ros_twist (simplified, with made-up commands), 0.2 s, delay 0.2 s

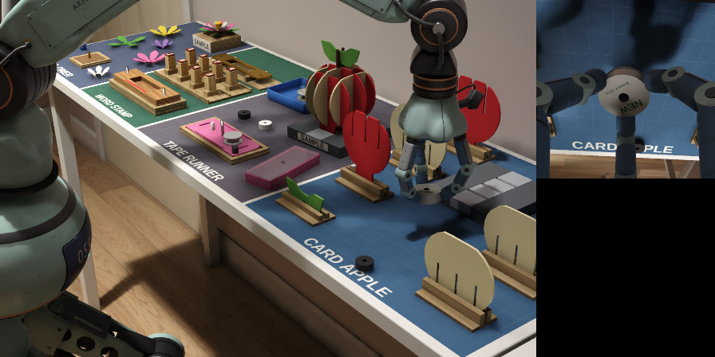R 588 -86 66, 0 0 -100, 19 -98 0, 35, tips 0 -26 146, 21 12 146, -23 14 146. Base. Camera 418 -1131 613, -5 89 -45, 100 4 -4

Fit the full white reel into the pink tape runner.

twist: {linear: {x: -0.199, y: 0.070, z: 0.056}, angular: {x: 0.02, y: 0.04, z: 0.57}}
gripper: {position: 0.020}
thumb: {thumb_x: 0.000, thumb_y: 0.000, thumb_z: 0.000}
index: {index_x: 0.000, index_y: 0.000, index_z: 0.000}
middle: {middle_x: 0.000, middle_y: 0.000, middle_z: 0.000}
cmd_vel: {linear: {x: 0.000, y: 0.000}, angular: {z: 0.00}}
